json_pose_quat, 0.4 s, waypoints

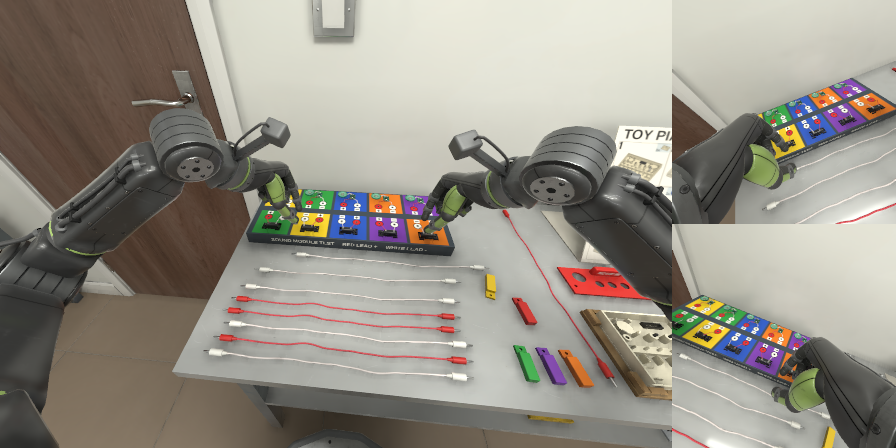R 477 -126 152, 0 36 -93, 100 0 0, 10, tips 15 29 125, 15 64 125, 6 44 75, -10 40 66, -21 39 59. L 474 125 158, 0 -38 -93, -100 -1 0, 10, tips 15 -29 124, 15 -64 125, 6 -44 74, -10 -40 67, -22 -39 60. Base. Head 6 42. Camera 107 12 466, 74 7 -67, 10 -99 0
{"right": {"position": [0.477, -0.126, 0.152], "rotation": [0.131, -0.696, -0.694, -0.128], "gripper": 0.010, "thumb": [0.015, 0.029, 0.125], "index": [0.015, 0.064, 0.125], "middle": [0.006, 0.044, 0.075], "ring": [-0.010, 0.040, 0.066], "little": [-0.021, 0.039, 0.059]}, "left": {"position": [0.474, 0.125, 0.158], "rotation": [0.137, 0.697, -0.691, 0.135], "gripper": 0.010, "thumb": [0.015, -0.029, 0.124], "index": [0.015, -0.064, 0.125], "middle": [0.006, -0.044, 0.074], "ring": [-0.010, -0.040, 0.067], "little": [-0.022, -0.039, 0.060]}, "base": [0.000, 0.000, 0.000], "head": [0.100, 0.733]}

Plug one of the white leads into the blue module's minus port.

{"right": {"position": [0.477, -0.127, 0.152], "rotation": [0.132, -0.696, -0.694, -0.130], "index": [0.015, 0.065, 0.125]}, "left": {"position": [0.472, 0.124, 0.159], "rotation": [0.135, 0.697, -0.691, 0.135], "index": [0.015, -0.064, 0.126], "middle": [0.006, -0.044, 0.073], "little": [-0.021, -0.039, 0.060]}, "base": [0.011, 0.024, 0.007]}
